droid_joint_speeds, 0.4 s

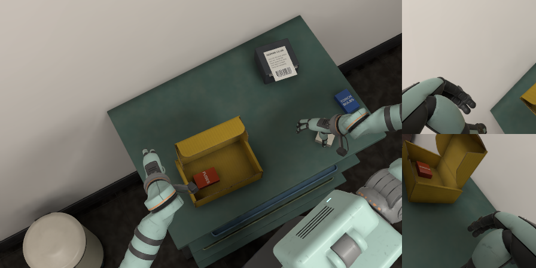R joints -22 92 -17 130 35 -26 66, 301 -351 885, 1 14 -99, 97 22 4, 77, tips 13 -5 105, 18 84 105, 4 84 106. L joints 54 41 -35 120 63 -97 77, 513 77 1097, 27 -15 -95, -90 31 -31, 27, tips 13 -20 104, 17 -59 105, 4 -59 105. Torso joints 303. Base. Camera 55 253 2469, 29 -22 -93, -70 -72 -5

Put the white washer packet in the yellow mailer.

[-0.13, 0.31, -0.20, -0.50, -0.28, 0.82, -0.45, 0.05, 0.000, 0.000, 0.000, 0.000, 0.000, 0.000, 0.000, 0.000, 0.000, 0.00, 0.00, 0.00, 0.00, 0.00, 0.00, 0.00, 0.67, 0.000, 0.000, 0.000, 0.000, 0.000, 0.000, 0.000, 0.000, 0.000, 0.000, 0.000, 0.000, 0.000]
